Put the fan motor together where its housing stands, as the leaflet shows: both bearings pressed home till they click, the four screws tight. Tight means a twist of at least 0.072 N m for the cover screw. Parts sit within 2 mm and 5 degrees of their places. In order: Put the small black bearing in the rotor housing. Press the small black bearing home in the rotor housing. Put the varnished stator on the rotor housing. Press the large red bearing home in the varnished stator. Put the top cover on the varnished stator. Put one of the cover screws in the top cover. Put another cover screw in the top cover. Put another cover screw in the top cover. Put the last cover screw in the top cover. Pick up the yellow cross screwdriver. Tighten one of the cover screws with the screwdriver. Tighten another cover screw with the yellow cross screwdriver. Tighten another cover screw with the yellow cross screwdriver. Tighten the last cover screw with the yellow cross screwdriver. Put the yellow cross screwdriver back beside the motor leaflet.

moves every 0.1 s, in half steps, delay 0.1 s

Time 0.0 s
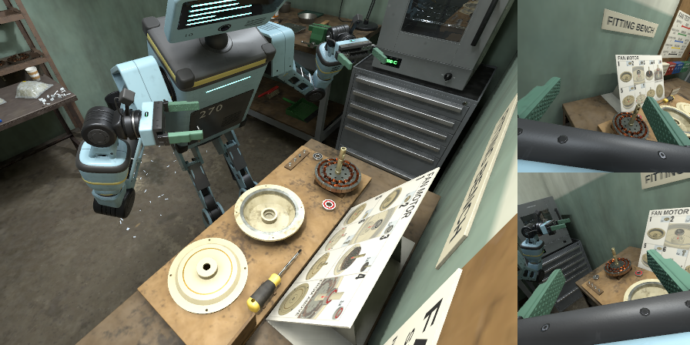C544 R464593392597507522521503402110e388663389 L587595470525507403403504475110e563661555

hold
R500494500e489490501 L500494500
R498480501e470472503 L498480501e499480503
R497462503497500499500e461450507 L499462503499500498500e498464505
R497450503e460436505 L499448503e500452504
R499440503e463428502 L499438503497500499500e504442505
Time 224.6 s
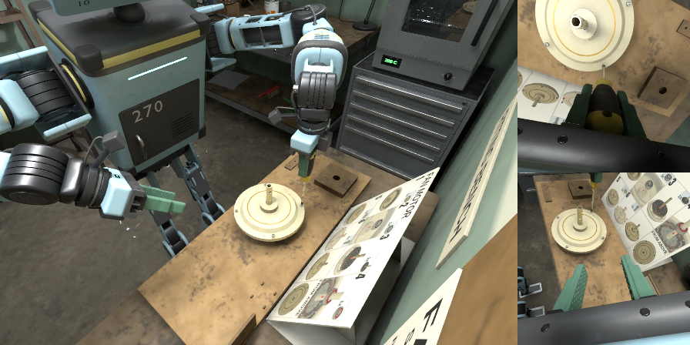C544 R460602336574561528556466425047e343565321 L529622377500600500560500580032e535563453

L501506497498524501500
hold
hold
L500494500497492499500
L500484500497478499500
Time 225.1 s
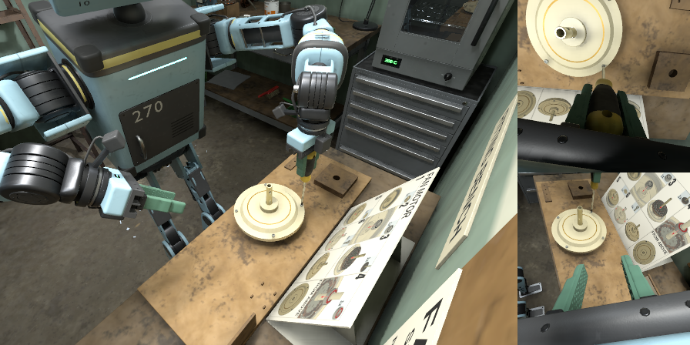C544 R460602336574561528556466425047e343565321 L529622377500600500574500567032e535563453

L500484500498442501500
L498494501500408500500
L500500500500392500500e494484496
L499498498500388500500
L500498500500386500500
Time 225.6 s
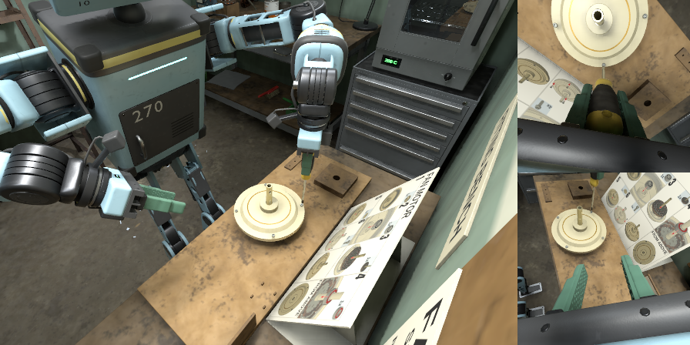C544 R460602336574561528556466425047e343565321 L529620377500600500512500599032e534560454

L500502500500388500500
L501500497498388501500e495484498
L500500500498386501500
L500500500500386500500
L500500500500386500500
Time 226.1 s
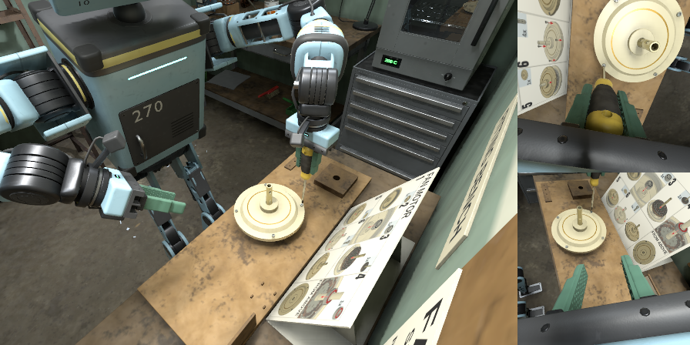C544 R460602336574561528556466425047e343565321 L529620376500600500420500559032e533557453

L500500500500388500500e492480497
L500500500500386500500
L500498500500388500500
L500498500500388500500
L500500500500386500500e489480496
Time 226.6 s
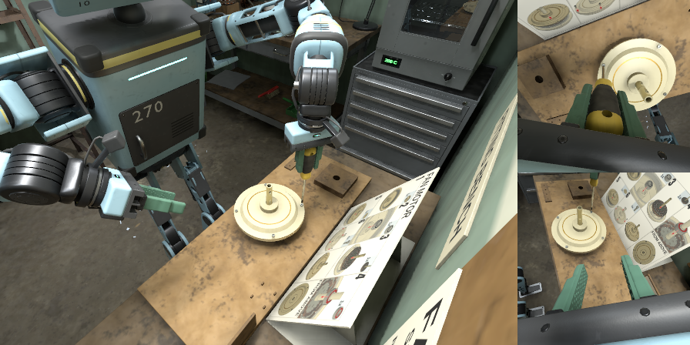C544 R460602336574561528556466425047e343565321 L529620376500600500408500460032e531552453

L503502501500386500500
L500500500500386500500
L500500500500386500500
L500498500500386500500e484474494
L500498500500388500500
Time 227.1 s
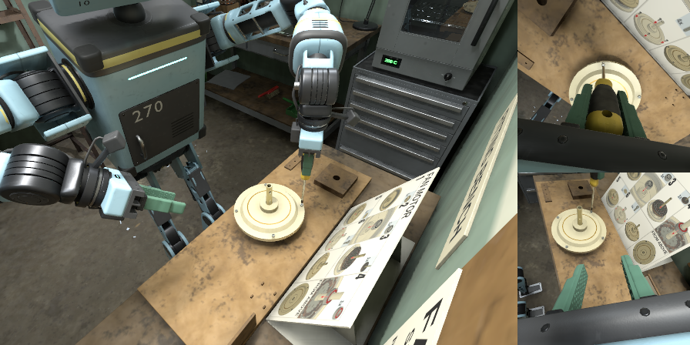C544 R460602336574561528556466425047e343565321 L529620376500600500491500400032e528548452

L500500500500388500500
L498502501500394500500
L500500500500432500500
hold
hold
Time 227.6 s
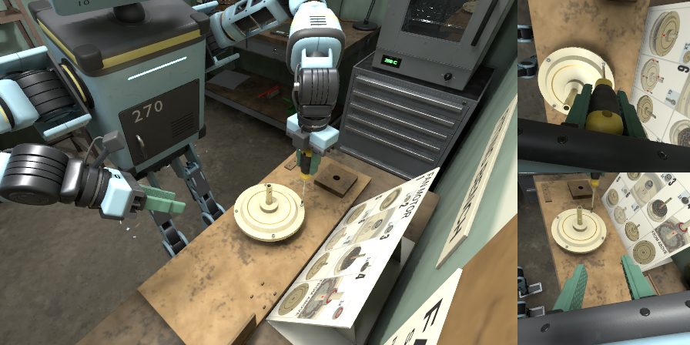C544 R460602336574561528556466425047e343565321 L529620376500600499567500425032e525542450

L501500502500500500500
hold
L500502500
L498510501
L498520501500508500500e510518498
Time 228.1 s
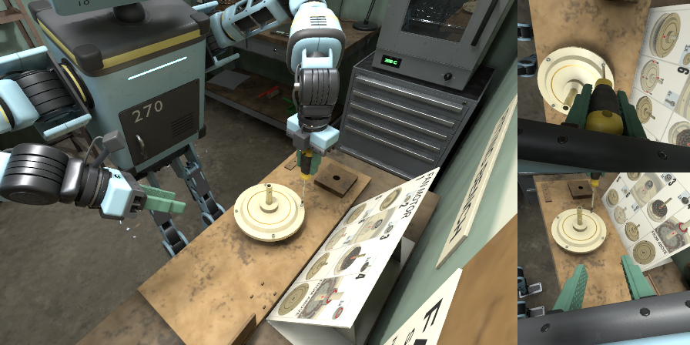C544 R460602336574561528556466425047e343565321 L529620376500600499567500426032e525542450

L500516500500548500500e520530504
L500508500501590502500
L501508502501610502500
L500508500501616502500
L500508500500618500500
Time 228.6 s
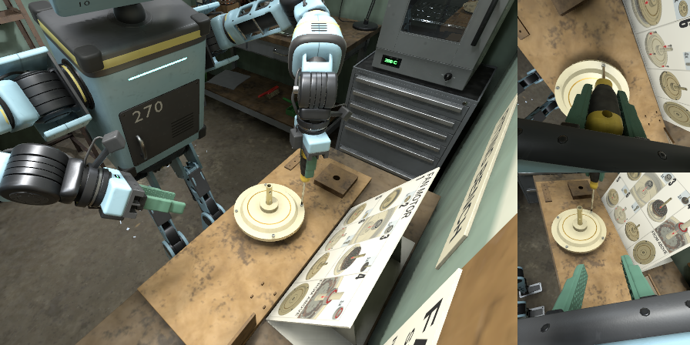C544 R460602336574561528556466425047e343565321 L529622376500600500508500400032e528548451

L500506500500618500500
L501506502500616500500e511520504
L501506502501616502500
L500506500500616500500
L500506500502616499500
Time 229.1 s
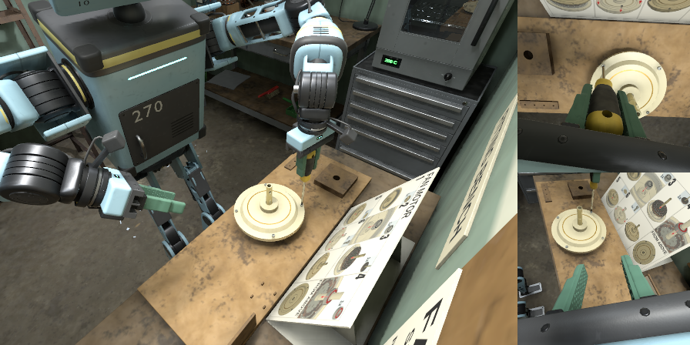C544 R460602336574561528556466425047e343565321 L529622376500600499416500446032e531553453

L500506500500616500500e506514504
L501506502500616500500
L501506502500616500500
L500506500500618500500
L500506500502618499500
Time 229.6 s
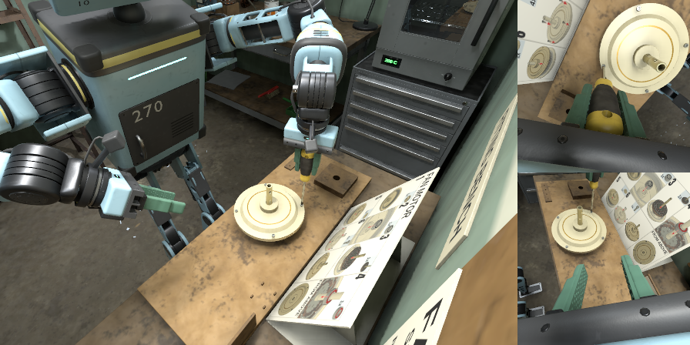C544 R460602336574561528556466425047e343565321 L529622377500600499412500548032e533558453

L500506500500616500500e504512500
L501506502500616500500
L501506502500618500500
L500506500500618500500
L500506500501616502500
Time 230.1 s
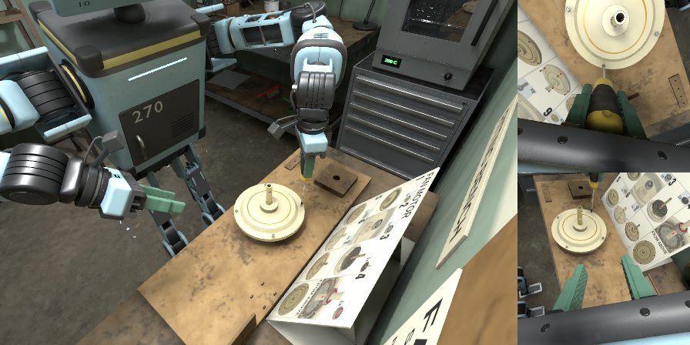C544 R460602336574561528556466425047e343565321 L528622377500600499501501600032e535561454

L500506500500616500500e502510499
L501504502500606500500
L500494500500562500500
L500484500501508502500
L499482498501450502500
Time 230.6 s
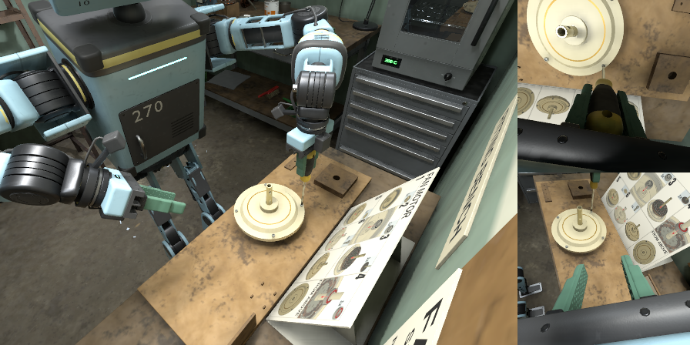C544 R460603336574561528556466425047e343565321 L529622377500600499572500569032e535564454

L499492498500408500500
L500500500500390500500e496482500
L500502500500388500500
L500500500500388500500
L500500500500388500500
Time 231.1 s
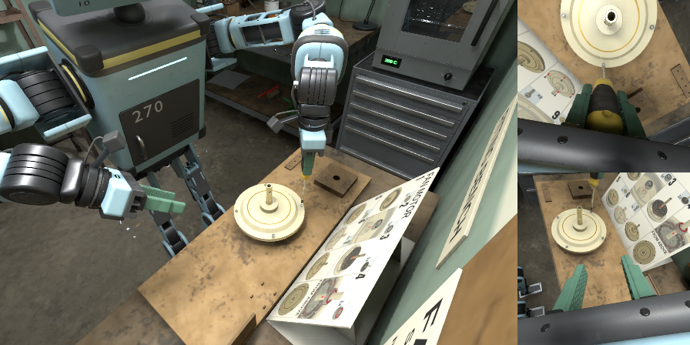C544 R460602336574561528556466425047e343565321 L528620377500600500493500600032e534560454

L502500499500386500500
L501500497500386500500e493482499
L499500498500388500500
L500498500499386498500
L500500500499386498500
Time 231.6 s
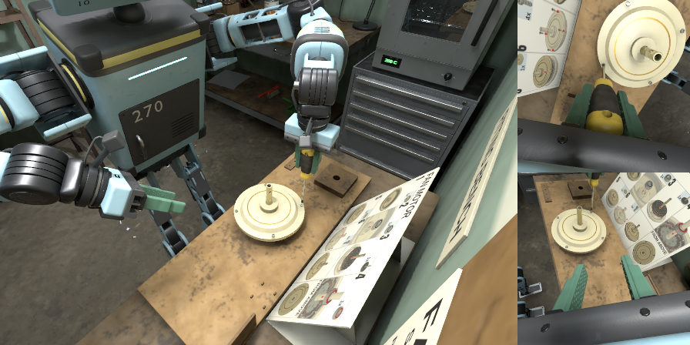C544 R460602336574561528556466425047e343565321 L528620376500600500410500543032e533557453

L500500500500386500500
L501500502500388500500e492482497
L502498499500386500500
L500498500500388500500
L500502500500386500500
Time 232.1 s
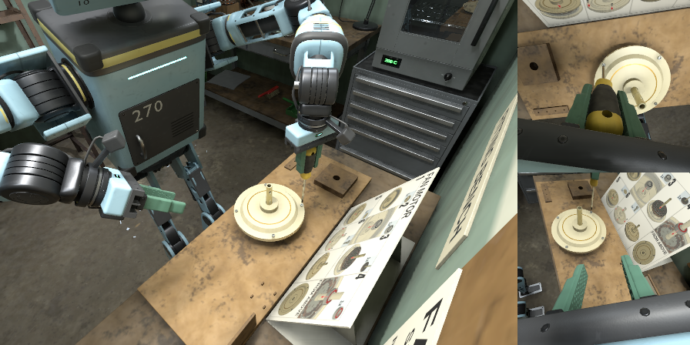C544 R460602336574561528556466425047e343565321 L529620376500600500418500442032e531553452

L500500500499386498500e489478496
L501500502500388500500
L501498502500388500500
L500498500500386500500e486478493
L500500500500386500500
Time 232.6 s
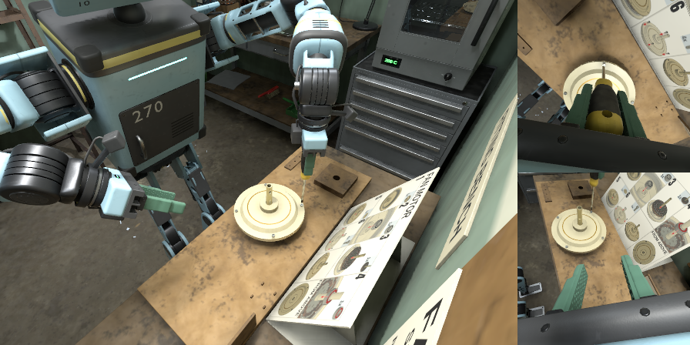C544 R460602336574561528556466425047e343565321 L529620376500600500510500401032e529548452

L500502500500394500500
L500502500500434500500
hold
hold
L500498500500500500500
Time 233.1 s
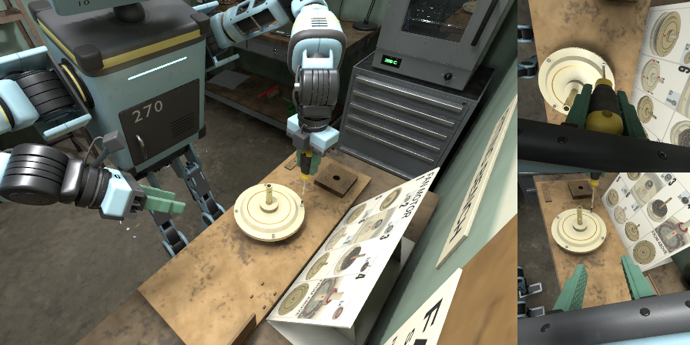C544 R460602336574561528556466425047e343565321 L529620376500600500566500425032e526544451

hold
L500502500
L501512502
L501520502500508500500
L500514500500548500500
L500506500500590500500
L500506500500610500500e510516502
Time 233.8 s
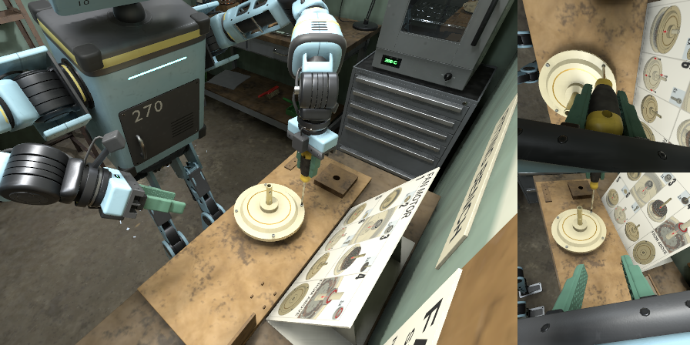C544 R460602336574561528556466425047e343565321 L529622376500600500554500416032e527546451

L500506500500616500500
L500506500500618500500
L502506499500618500500
L502506499500618500500
L500506500500616500500
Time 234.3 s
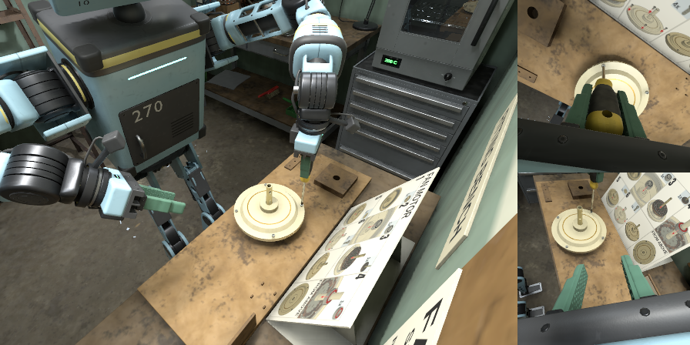C544 R460602336574561528556466425047e343565321 L529622376500600500453500412032e530551452

L500506500500616500500
L500506500500616500500e507516501
L500506500500616500500
L500506500500618500500
L500506500500618500500
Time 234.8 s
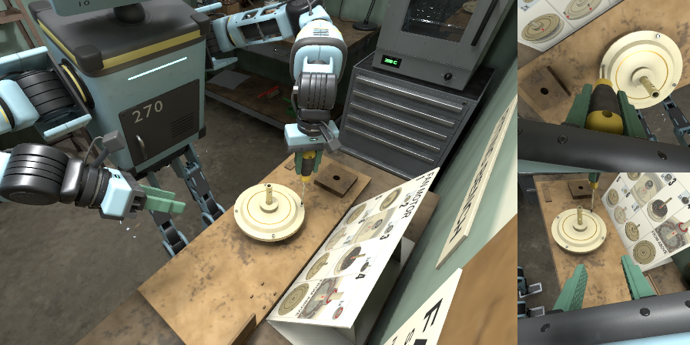C544 R460602336574561528556466425047e343565321 L529622376500600500400500498032e532556452

L500506500500616500500e505514502
L500506500500616500500
L500506500500616500500
L500506500500618500500
L500506500501616502500
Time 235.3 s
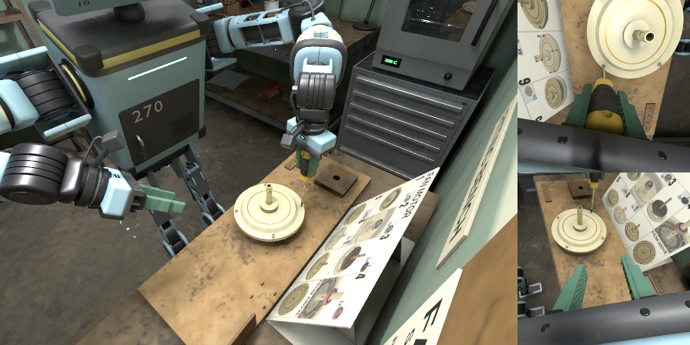C544 R460602336574561528556466425047e343565321 L528622376500600500451500587032e534560453

L501504502501616502500e503510503
L499504503500618500500
L499504503500616500500
L501502502501608502500
L500494500501562502500
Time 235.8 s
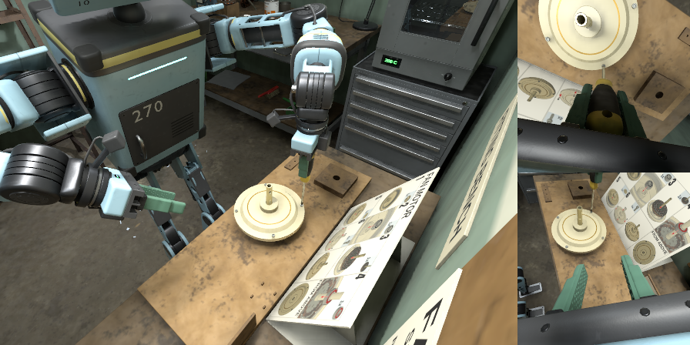C544 R460602336574561528556466425047e343565321 L528622377501600500554500584032e535563454

L498484501500506500500
L497482499500448500500e495480498
L500492500500408500500e494482496
L499500498500390500500e496490495
L501500497500388500500
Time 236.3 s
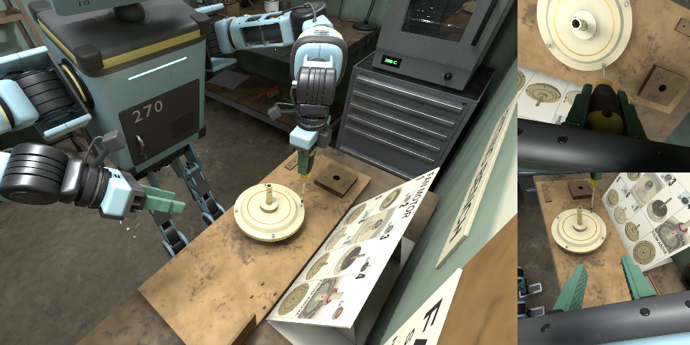C544 R460602336574561528556466425047e343565321 L528620377500600500546500589032e534561454

L502502499500386500500e497488497
L501498497497388499500
L500500500497388499500
L500498500498388501500e495484498
L500500500500388500500
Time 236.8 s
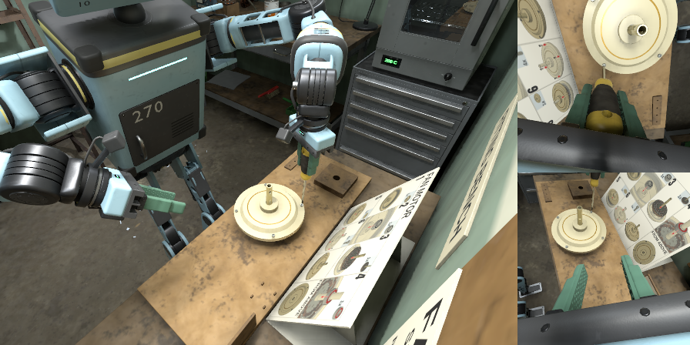C544 R460602336574561528556466425047e343565321 L528620376501600500445501584032e534559453

L501500497500386500500
L502502499500386500500
L503500501500386500500e493482499
L501500502500386500500
L500498500499386498500
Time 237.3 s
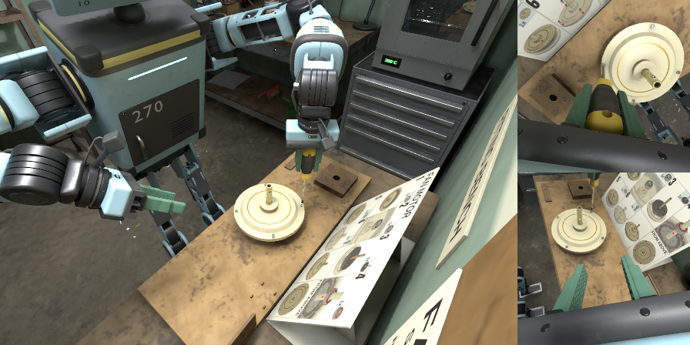C544 R460602336574561528556466425047e343565321 L529620376500600500400500494032e532555452

L500500500499386498500
L500498500500388500500e490480498
L501500502500388500500
L501500502499386498500
L501500502500386500500
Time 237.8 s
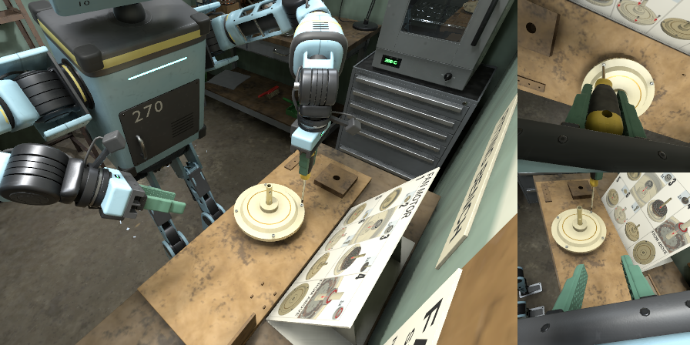C544 R460602336574561528556466425047e343565321 L529620376500600500456500410032e529550452

L500498500498386501500e485474496
L500500500500386500500
L498500501500394500500
L498502501500434500500
hold
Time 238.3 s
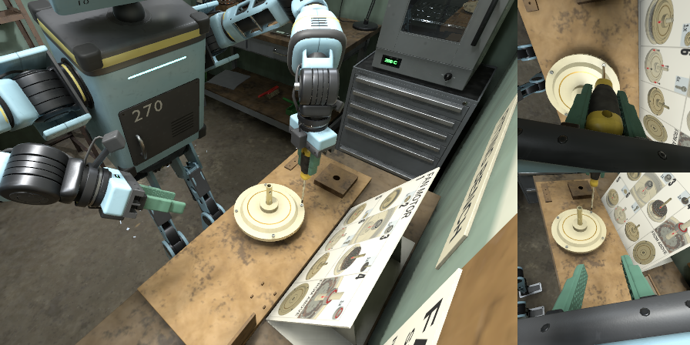C544 R460602336574561528556466425047e343565321 L529620376500600500556500417032e526544450

L501500502500496500500
hold
hold
L500510500
L500520500500508500500e511520499
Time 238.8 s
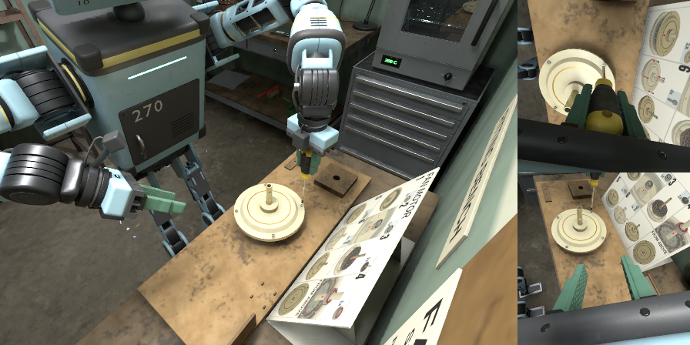C544 R460602336574561528556466425047e343565321 L529620377500600500564500423032e526543451

L500516500500548500500e520532504
L502508499502590499500
L502506499502610499500
L502506499501616502500
L502506499500618500500
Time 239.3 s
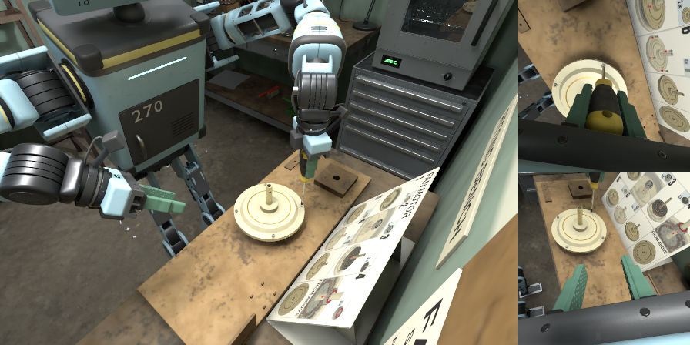C544 R460602336574561528556466425047e343565321 L529622376500600500515500401032e529549451

L502506499500618500500
L502506499500616500500
L502506499500616500500e507516501
L500506500500616500500
L499506498500616500500
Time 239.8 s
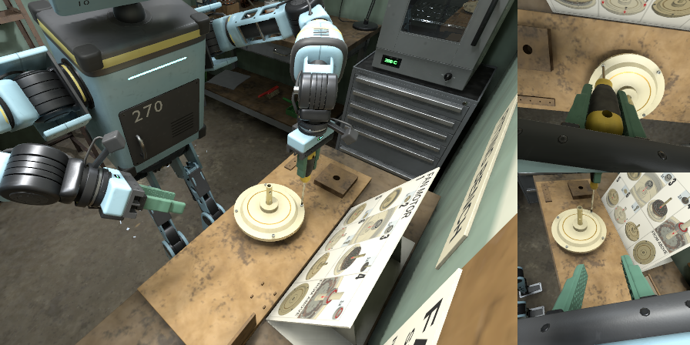C544 R460602336574561528556466425047e343565321 L529622376500600500420500440032e532555452

L499506498500616500500
L500506500500616500500e505514502
L500506500500616500500
L500506500500616500500
L500506500500616500500
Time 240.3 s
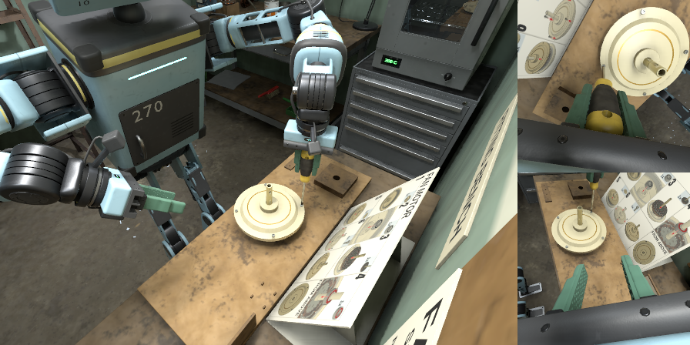C544 R460602336574561528556466425047e343565321 L528622376500600500409500541032e533559452

L500506500501616502500
L500506500501616502500e503510503
L500504500500616500500
L498504501500618500500
L501504502500616500500
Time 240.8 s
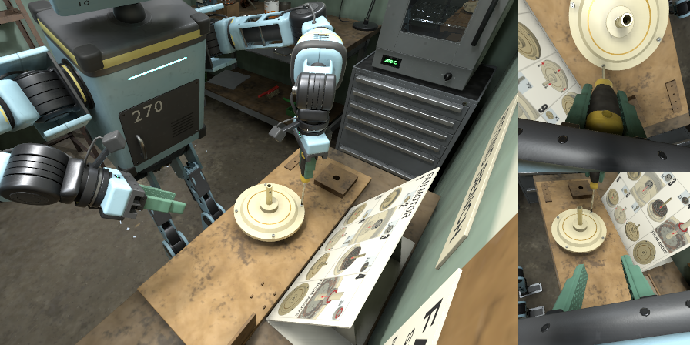C544 R460602336574561528556466425047e343565321 L528623376501600500492500600032e534562453

L501504502501616502500
L501502502501608502500e503508503
L500494500501564502500
L500484500500506500500
L499482498500448500500
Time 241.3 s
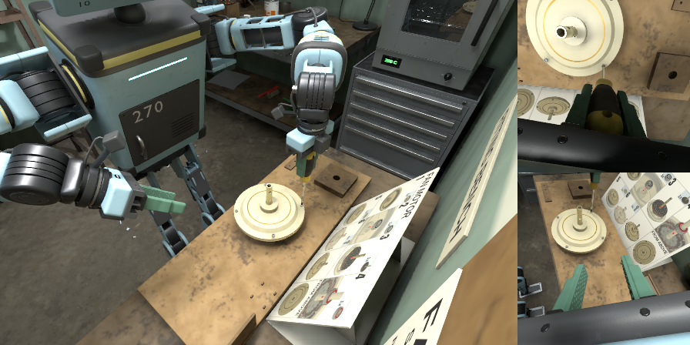C544 R460603336574561528556466425047e343565321 L529622377500600500574500567032e535564454

L499492498500408500500
L499500498500390500500e495488498
L499500498498388501500
L500500500498388501500
L502502499500388500500e497488497
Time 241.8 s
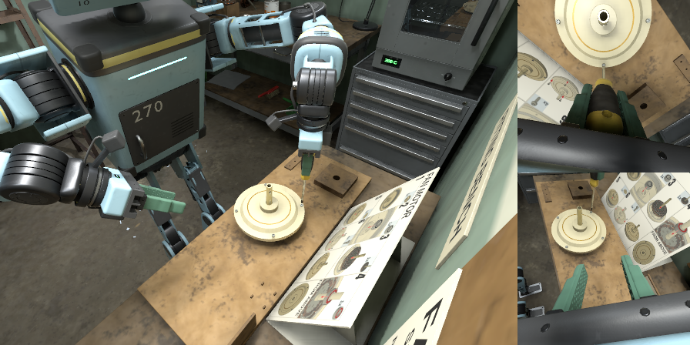C544 R460602336574561528556466425047e343565321 L528620376500600500505500600032e534561453

L502498499500386500500
L501498497500386500500
L502500499499386498500
L502500499499388498500e493482499
L500500500500388500500
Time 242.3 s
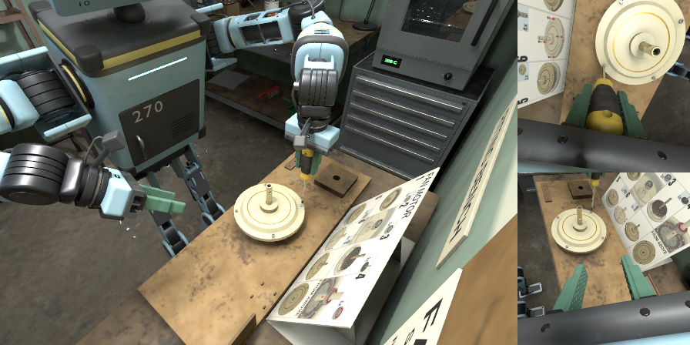C544 R460602336574561528556466425047e343565321 L529620376500600500415500553032e533558453

L500498500498386501500
L503502501500386500500
L503500501500386500500e493480499
L501500502500388500500
L499498503499388498500
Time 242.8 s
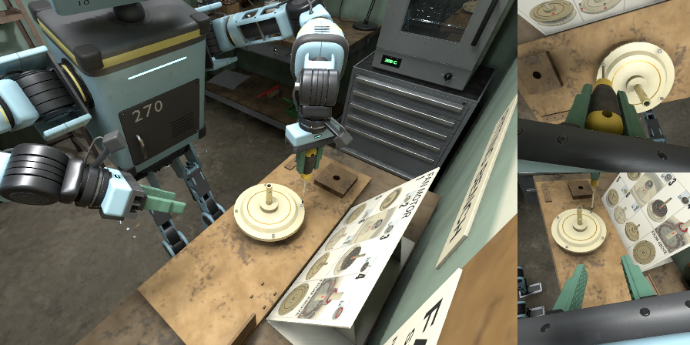C544 R460602336574561528556466425047e343565321 L529620376500600500412500453032e532554452

L500498500499388498500
L500500500500386500500e489480494
L501502502500386500500
L501498502500386500500
L499500503500386500500
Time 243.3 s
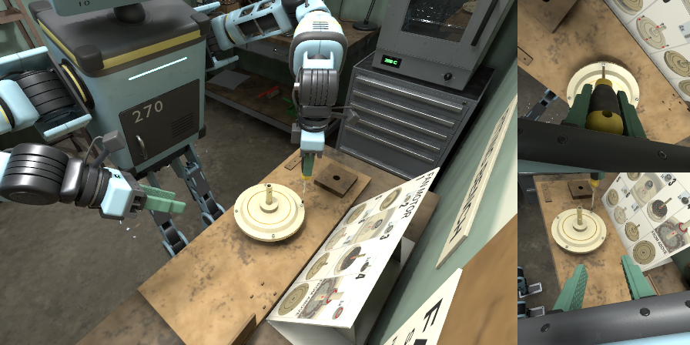C544 R460602336574561528556466425047e343565321 L529620376500600500497500400032e529549452

L498500501500394500500
L498502501500434500500e489484496
L500500500500476500500
hold
hold
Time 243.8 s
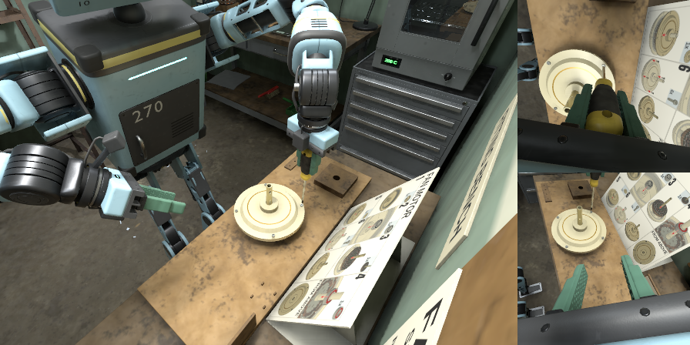C544 R460602336574561528556466425047e343565321 L529620376500600500564500423032e527545451

hold
hold
L497510499
L497520497500508500500
L499518498500546500500
L500508500500590500500
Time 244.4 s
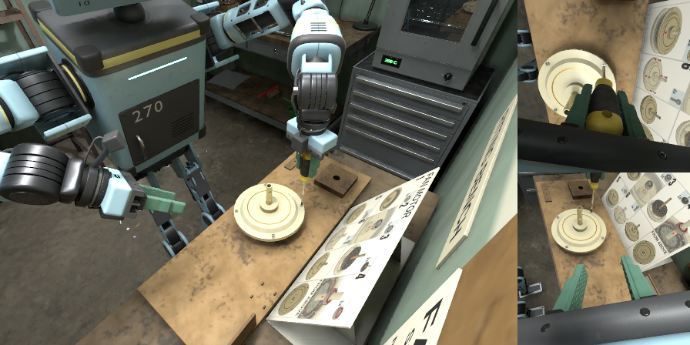C544 R460602336574561528556466425047e343565321 L528622376500600500559500419032e527546450

L500506500501612502500
L500506500501616502500
L500506500501616502500
L501506502498616501500e511518506
L503506501499616503500
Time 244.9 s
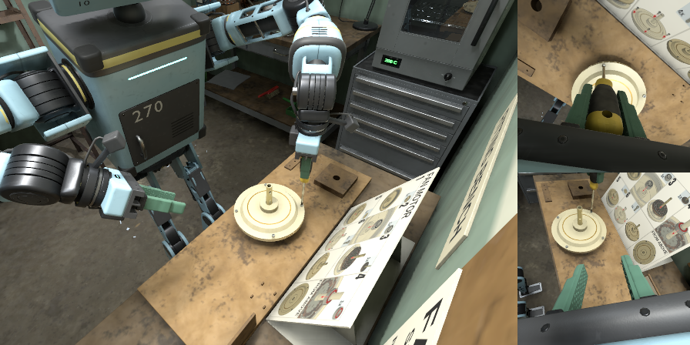C544 R460602336574561528556466425047e343565321 L528622376501600501462501408032e530552451

L502506499501616502500
L500506500500616500500
L500506500500616500500
L502506499500616500500e506514504
L502506499501616502500
